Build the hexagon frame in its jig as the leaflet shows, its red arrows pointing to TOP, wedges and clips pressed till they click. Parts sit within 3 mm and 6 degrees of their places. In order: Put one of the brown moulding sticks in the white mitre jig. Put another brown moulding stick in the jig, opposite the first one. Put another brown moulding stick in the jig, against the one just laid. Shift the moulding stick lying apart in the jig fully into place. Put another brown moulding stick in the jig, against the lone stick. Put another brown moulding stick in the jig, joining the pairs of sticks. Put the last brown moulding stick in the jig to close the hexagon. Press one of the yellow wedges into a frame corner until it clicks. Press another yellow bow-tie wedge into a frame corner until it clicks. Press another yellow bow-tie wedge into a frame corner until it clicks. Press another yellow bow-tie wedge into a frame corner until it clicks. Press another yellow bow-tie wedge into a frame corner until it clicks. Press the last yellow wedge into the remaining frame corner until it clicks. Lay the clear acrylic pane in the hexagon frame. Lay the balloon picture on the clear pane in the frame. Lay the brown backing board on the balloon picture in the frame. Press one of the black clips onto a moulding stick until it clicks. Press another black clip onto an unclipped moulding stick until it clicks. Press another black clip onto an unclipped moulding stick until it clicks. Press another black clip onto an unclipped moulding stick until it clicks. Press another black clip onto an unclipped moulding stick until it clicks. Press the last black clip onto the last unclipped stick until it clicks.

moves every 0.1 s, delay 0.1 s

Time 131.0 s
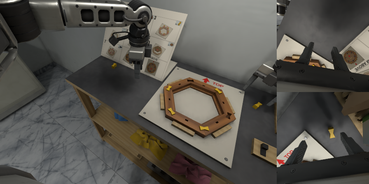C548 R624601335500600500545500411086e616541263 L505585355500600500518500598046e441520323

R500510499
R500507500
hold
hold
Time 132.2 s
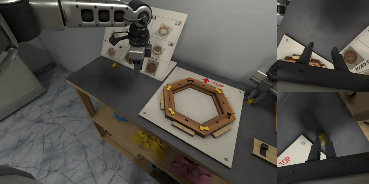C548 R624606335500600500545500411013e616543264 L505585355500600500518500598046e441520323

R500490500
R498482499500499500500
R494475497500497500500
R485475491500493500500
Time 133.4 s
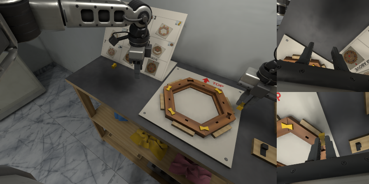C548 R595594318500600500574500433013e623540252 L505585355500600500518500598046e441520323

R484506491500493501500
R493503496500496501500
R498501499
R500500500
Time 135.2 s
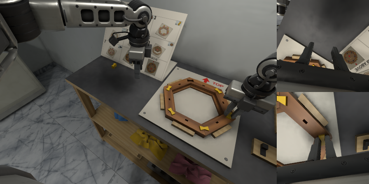C548 R586601314500600501582500443012e623543251 L505585356500600500518500598046e441520323

R500511500
R500513500
R500514500
R500501501
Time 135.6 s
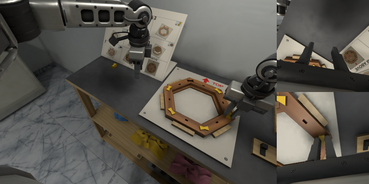C548 R587601314500600501582501443012e623543252 L505585356500600500518500598046e441520323

hold
R500501500
hold
hold
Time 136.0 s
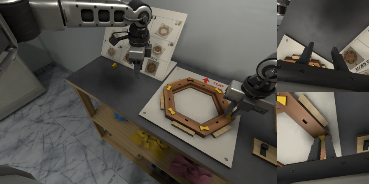C548 R586601314500600501582501443012e623543251 L505585356500600500518500598046e441520323

hold
R500501499499500500512
hold
R499500500500500500500
hold
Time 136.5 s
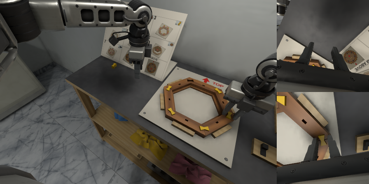C548 R586601314500600500582500443024e623543251 L505585355500600500518500598046e441520323

R500498500
R500493500
R500484500
R500475500
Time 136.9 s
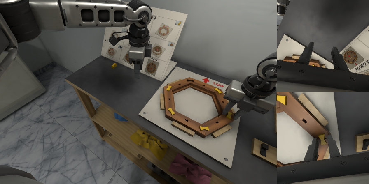C548 R586600313500600500582500443024e623543251 L504585355500600500518500598046e441520323

R501474500
R501481500
R500489500
R500495500
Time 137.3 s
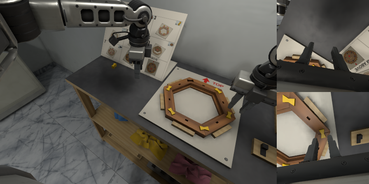C548 R586590314500600501582500443024e624539252 L505585355500600500518500598046e441520323

hold
hold
B500500496
B500500485
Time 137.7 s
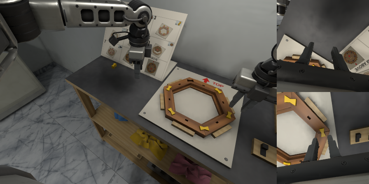C548 R586589314500600501582500443024e624539252 L505585355500600500518500598046e441520323

B500500469
L502500500 B500500453
R501500499 B500500441
R501500499 B500500435
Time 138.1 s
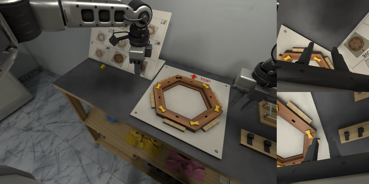C548 R586589313500600500582500443024e624539252 L505585356500600500518500598046e441520323

B500500436
B500500442
B500500452
B500500466
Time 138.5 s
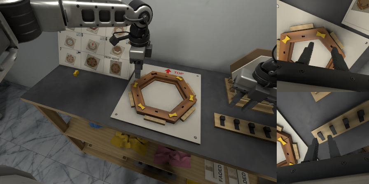C548 R587589313500600501582500443024e623539254 L505585356500600500518500598046e439520322

L499500500 B500500483
R499500501
L498500500
L499500500
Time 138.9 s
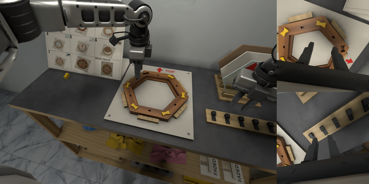C548 R586589314500600501582500443024e624539251 L505585355500600500518500598046e441520323

R500500500
hold
hold
L493500502
L485500503500499500500
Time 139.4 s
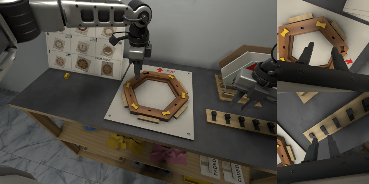C548 R586589314500600501582500443024e624539252 L504585356500600500518500598046e441520323

L472501506500498500500
L461502509500498500500
L454503511500498500500
L451504512
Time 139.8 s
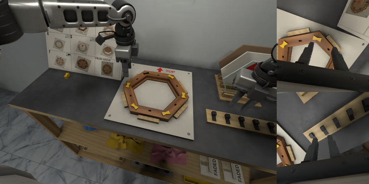C548 R586589314500600501582500443024e624539252 L490586359500600500516500599046e432521321

L451506512500498500500
L451507511
L451506511500498500500
L451506512500498501500
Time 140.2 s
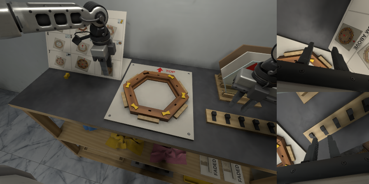C548 R586589314500600501582500443024e624539252 L469588364501600500513500599046e418523316

L451506512500498501500e481502489
L451506511500498500500e483502490
L450506512500498500500e485501490
L451506512500498500500e488503492
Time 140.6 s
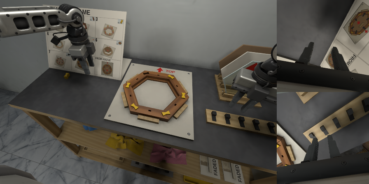C548 R586589314500600501582500443024e624539252 L447591370500600500510500600046e408524311

L451506512500498500500
L451506511500498500500
L453506511500498501500
L458505510500498501500
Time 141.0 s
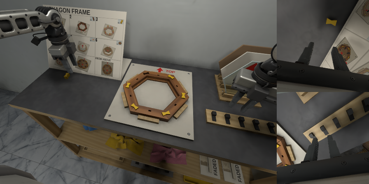C548 R586589314500600501582500443024e624539252 L425593375501600500507500600046e404526308

L469504508
L481502505501499500500
L491501502
hold
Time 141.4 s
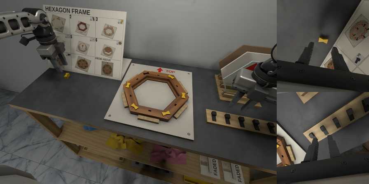C548 R586589314500600501582500443024e624539252 L413595378500600500505500600046e404528308

hold
hold
L501513500
L501525500
L501525501
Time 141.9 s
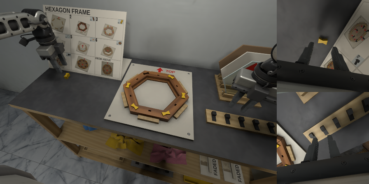C548 R586589314500600501582500443024e624539252 L413597378500600500505500600046e404529308

L500517501
L500510500
L500506499
L500503500
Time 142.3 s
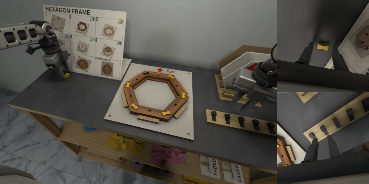C548 R586589314500600501582500443024e624539252 L413605378500600500505500600046e405532309

hold
hold
L500500500499500500460
L500500500499500500460
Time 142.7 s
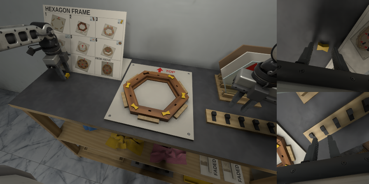C548 R586589314500600501582500443024e624539252 L413606378500600500505500600046e405533309

L500500500500500500472
hold
R500499500 L500499500
R502496502500504500500 L500495500
